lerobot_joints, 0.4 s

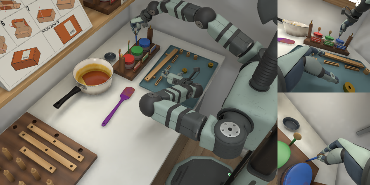R joints 114 4 -23 44 -26 -29 14, 724 -291 110, -1 0 -100, 100 0 -1, 0, tips 13 34 104, 14 46 105, 6 38 52, -8 37 47. L joints 82 0 67 111 6 84 8, 428 -183 50, 38 -83 -40, -91 -42 -1, 79, tips 12 7 104, 19 -82 106, 6 -86 105, -8 -34 55. Torso joints 696. Base. Camera 117 731 971, 32 -57 -76, -85 -52 3
{"right_j1.pos": 113.9, "right_j2.pos": 4.3, "right_j3.pos": -22.6, "right_j4.pos": 44.2, "right_j5.pos": -26.4, "right_j6.pos": -29.1, "right_j7.pos": 14.4, "right_grip.pos": 0, "right_thumb_x.pos": 13.0, "right_thumb_y.pos": 33.8, "right_thumb_z.pos": 104.5, "right_index_x.pos": 13.6, "right_index_y.pos": 46.2, "right_index_z.pos": 105.1, "right_middle_x.pos": 5.7, "right_middle_y.pos": 37.8, "right_middle_z.pos": 52.4, "right_ring_x.pos": -8.5, "right_ring_y.pos": 36.6, "right_ring_z.pos": 46.7, "left_j1.pos": 82.2, "left_j2.pos": 0.1, "left_j3.pos": 66.8, "left_j4.pos": 111.1, "left_j5.pos": 6.0, "left_j6.pos": 83.8, "left_j7.pos": 8.3, "left_grip.pos": 98, "left_thumb_x.pos": 12.4, "left_thumb_y.pos": 7.2, "left_thumb_z.pos": 104.3, "left_index_x.pos": 19.4, "left_index_y.pos": -82.1, "left_index_z.pos": 106.4, "left_middle_x.pos": 5.7, "left_middle_y.pos": -86.0, "left_middle_z.pos": 105.0, "left_ring_x.pos": -8.4, "left_ring_y.pos": -33.8, "left_ring_z.pos": 55.5, "t1.pos": 695.7, "forward.pos": 0.0, "left.pos": 0.0, "turn_left.pos": 0.0}

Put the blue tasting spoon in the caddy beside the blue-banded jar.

{"right_j1.pos": 114.1, "right_j2.pos": 3.7, "right_j3.pos": -23.1, "right_j4.pos": 46.6, "right_j5.pos": -26.2, "right_j6.pos": -27.0, "right_j7.pos": 14.1, "right_grip.pos": 0, "right_thumb_x.pos": 14.6, "right_thumb_y.pos": 41.8, "right_thumb_z.pos": 101.9, "right_index_x.pos": 14.5, "right_index_y.pos": 39.0, "right_index_z.pos": 102.2, "right_middle_x.pos": 5.7, "right_middle_y.pos": 37.7, "right_middle_z.pos": 52.2, "right_ring_x.pos": -8.5, "right_ring_y.pos": 36.7, "right_ring_z.pos": 46.7, "left_j1.pos": 82.1, "left_j2.pos": 0.1, "left_j3.pos": 66.8, "left_j4.pos": 111.0, "left_j5.pos": 6.0, "left_j6.pos": 83.8, "left_j7.pos": 8.2, "left_grip.pos": 98, "left_thumb_x.pos": 12.5, "left_thumb_y.pos": 7.2, "left_thumb_z.pos": 104.5, "left_index_x.pos": 19.8, "left_index_y.pos": -85.6, "left_index_z.pos": 104.9, "left_middle_x.pos": 5.7, "left_middle_y.pos": -86.0, "left_middle_z.pos": 104.9, "left_ring_x.pos": -8.4, "left_ring_y.pos": -33.8, "left_ring_z.pos": 54.8, "t1.pos": 695.7, "forward.pos": 0.0, "left.pos": 0.1, "turn_left.pos": 0.0}
